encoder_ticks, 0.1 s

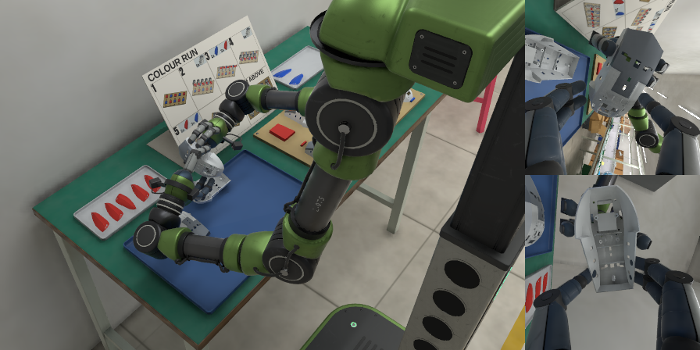R joints -11 29 45 68 -75 -122, 572 111 160, -25 94 22, -27 -28 92, 47, tips 0 -32 145, 12 33 146, -12 31 146. L joints 18 6 70 117 -99 81, 518 118 146, 24 -95 -20, 9 -18 98, 74, tips 0 46 146, 12 -45 147, -12 -45 146. Torso joints 680. Base. Camera -189 753 1050, 45 -55 -70, -77 -64 0
1925,2379,2564,2817,1199,664,47,0,-32,145,12,33,146,-12,31,146,2253,2112,2840,3382,924,2966,74,0,46,146,12,-45,147,-12,-45,146,680,0,0,2048

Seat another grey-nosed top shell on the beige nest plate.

1925,2379,2564,2817,1199,664,32,0,-11,139,12,14,142,-12,14,141,2253,2112,2840,3382,924,2967,63,0,38,146,12,-37,147,-12,-36,146,680,0,0,2048
